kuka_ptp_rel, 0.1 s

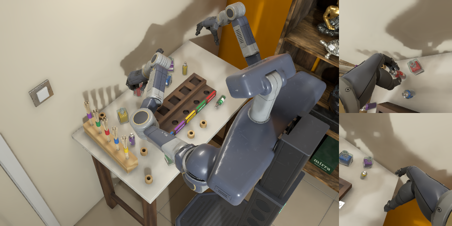R joints 56 62 -28 77 44 -95 -14, 542 -472 196, 0 0 -100, 100 0 0, 96, tips 15 -12 123, 23 106 124, 6 106 125, -10 40 66, -21 39 60. L joints -13 81 -76 45 37 -89 84, 631 -63 113, 0 -1 -100, -89 -46 0, 20, tips 15 -29 124, 23 -65 125, 6 -64 125, -10 -41 58, -21 -40 52. Torso joints 533. Base. Camera -169 692 1382, 38 -47 -80, -77 -64 1

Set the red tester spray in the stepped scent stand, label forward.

R: PTP_REL {A1 0.17, A2 0.63, A3 0.29, A4 -1.48, A5 0.20, A6 0.35, A7 -1.04}
L: PTP_REL {A1 0.27, A2 0.15, A3 0.47, A4 4.02, A5 0.95, A6 1.56, A7 -5.04}
L: GRIP(5.8)
